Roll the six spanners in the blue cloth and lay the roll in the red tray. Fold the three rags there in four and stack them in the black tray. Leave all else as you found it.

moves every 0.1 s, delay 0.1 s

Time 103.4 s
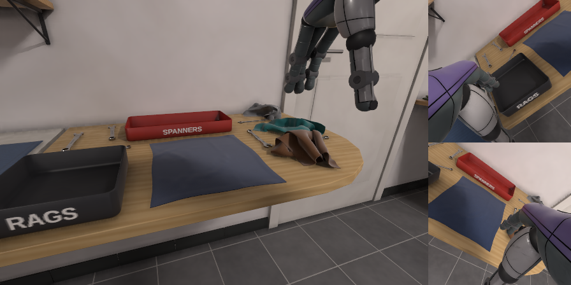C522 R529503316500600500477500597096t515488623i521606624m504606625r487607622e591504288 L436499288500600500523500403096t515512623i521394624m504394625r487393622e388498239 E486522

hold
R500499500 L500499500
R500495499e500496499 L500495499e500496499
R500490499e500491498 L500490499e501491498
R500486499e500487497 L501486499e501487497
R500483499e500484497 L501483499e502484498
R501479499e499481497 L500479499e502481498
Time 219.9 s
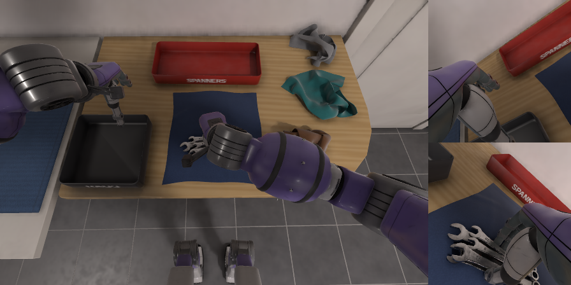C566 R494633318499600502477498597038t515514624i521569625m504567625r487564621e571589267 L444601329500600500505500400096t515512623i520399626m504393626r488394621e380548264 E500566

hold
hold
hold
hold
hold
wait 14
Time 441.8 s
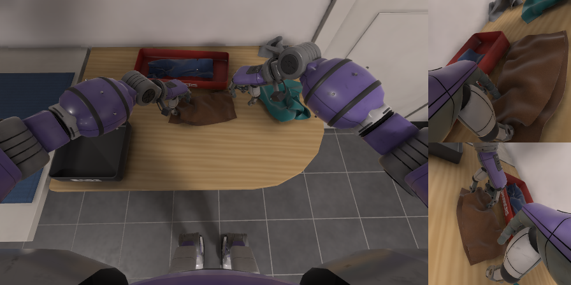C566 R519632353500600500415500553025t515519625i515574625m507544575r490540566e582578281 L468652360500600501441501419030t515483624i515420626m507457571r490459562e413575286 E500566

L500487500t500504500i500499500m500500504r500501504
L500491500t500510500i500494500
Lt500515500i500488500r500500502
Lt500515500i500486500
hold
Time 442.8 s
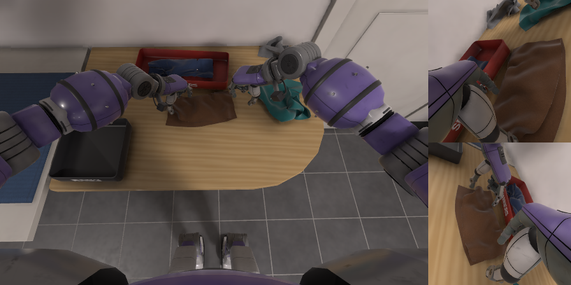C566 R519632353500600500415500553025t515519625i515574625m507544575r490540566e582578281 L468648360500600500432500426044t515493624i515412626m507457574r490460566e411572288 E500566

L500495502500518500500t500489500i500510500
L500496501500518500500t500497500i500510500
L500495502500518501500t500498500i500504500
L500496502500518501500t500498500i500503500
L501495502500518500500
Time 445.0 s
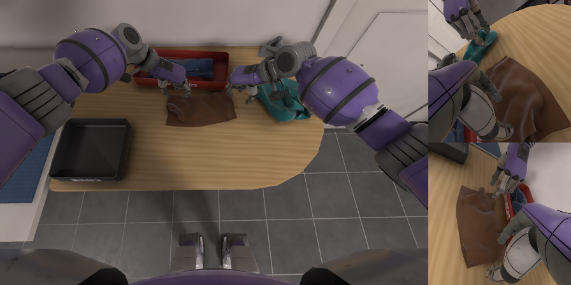C566 R516634355501600505409499541026t515518625i515575625m507544575r490540566e577578285 L466640363500600500400500500026t515482625i515425625m506457574r490460566e423565300 E500566

R486509509507484498500 L484492496e483494496
R488510508507484498500 L484492495
R489511508506483498500 L483492494
R490512506506483499500 L483493492499500500500
R492511504506484499500 L483493492
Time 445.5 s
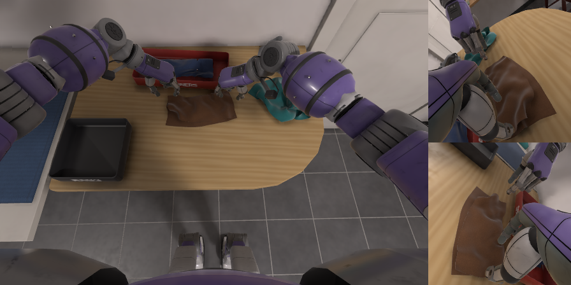C566 R509640360500598517400499509026t515518625i515575625m507544575r490540566e568577291 L456635360500600500400500500026t515482625i515425625m506457574r490460566e414563297 E500566

R494513502506484498500 L483493492
R495513502506484498500 L483494491
R496514501505488499500 L482494489
R498514500503494500500 L481494487
R499515500501498500500 L481494483
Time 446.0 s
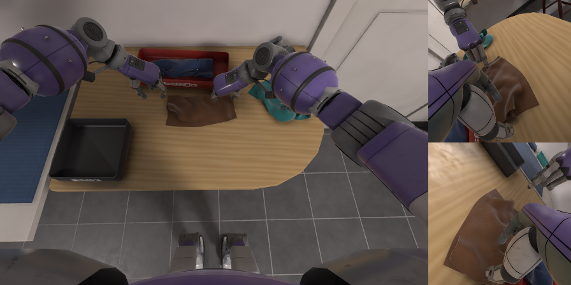C566 R506646362497597526401501487026t515518625i515575625m507544575r490540566e562577293 L448632355500600500400500500026t515482625i515425625m506457574r490460566e404561291 E500566

R498516500 L482495480
R498514500 L484496483
R499510500 L489498487
R501506500 L494499493
hold
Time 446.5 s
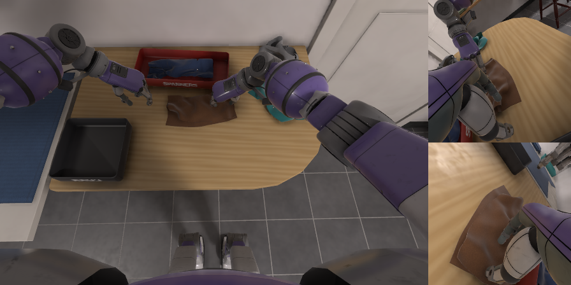C566 R506653362497597526401501486026t515518625i515575625m507544575r490540566e557578294 L440630347500600500400500500026t515482625i515425625m506457574r490460566e396559284 E500566

hold
hold
R500501500
R500502501
R499503501
R499503501
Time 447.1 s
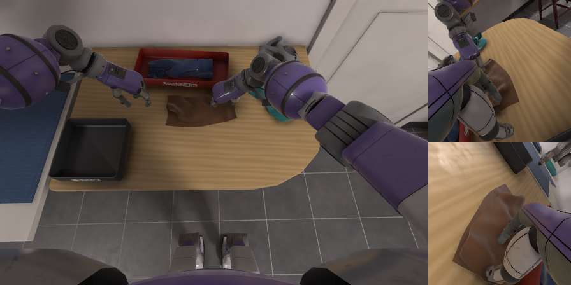C566 R506654362497597526401501486026t515518625i515575625m507544575r490540566e556578294 L440630347500600500400500500026t515482625i515425625m506457574r490460566e396559284 E500566

R500504501
R501504501
R501504501
Rt501500500
hold
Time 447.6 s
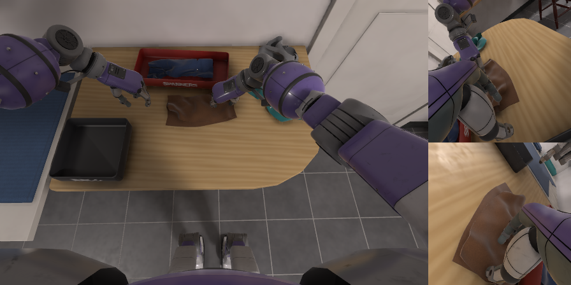C566 R505654363497596526401501486026t515518624i515575625m507544575r490540566e555577295 L440630347500600500400500500026t515482625i515425625m506457574r490460566e396560284 E500566

hold
R500504500t500506500i500495500
Rt500511500i500489500
R499503499t500512500i500488500
R499503499t501512500i501488500
R499504499t502507498i501492498m500500499
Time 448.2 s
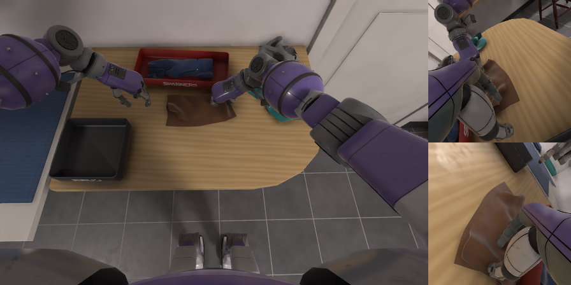C566 R505654362497596526401501486013t513527625i515566626m507544575r490540566e554578295 L440630347500600499400500500026t515482625i515425625m506457574r490460566e396560284 E500566

R499504499t503520494i503479493m500500497r500500498
R499504498t505530487i506469486r500500497
Rt505528487i506474486m500500497r500500497
R498503499i505477487m500500497r500500497
R498503499t504526488i505476487m500500497r500500497
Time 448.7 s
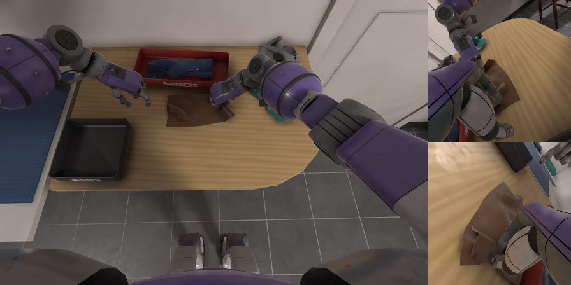C566 R504655362497596526401501486000t514539622i517554623m507544571r490540563e554578295 L440630347500600500400500500026t515482625i515425625m506457574r490460566e396559284 E500566

R497503499i505475487m500500497r500500497
R498504499t504525489i505476488m500500497r500500497
R498504499t504522491i504479490m500500497r500501497
R498504499t503518493i503483492m500500497
Rt502514496i502487495m500500497r500501498
